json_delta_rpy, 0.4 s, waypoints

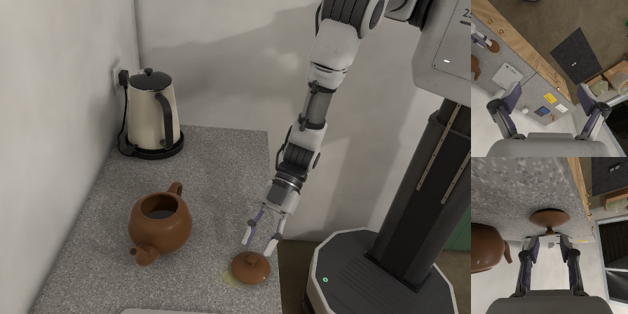R 667 -139 861, 74 19 -64, -25 97 0, 38. L 681 249 1266, 0 0 -100, 0 100 0, 96. Camera 1092 173 1477, -58 -55 -60, -72 69 7

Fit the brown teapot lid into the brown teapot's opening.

{"right": {"position": {"x": 20.6, "y": 5.9, "z": -18.7}, "rotation": {"roll": 0.0, "pitch": -0.1, "yaw": 0.0}}, "left": {"position": {"x": -0.1, "y": 0.2, "z": 0.0}}}
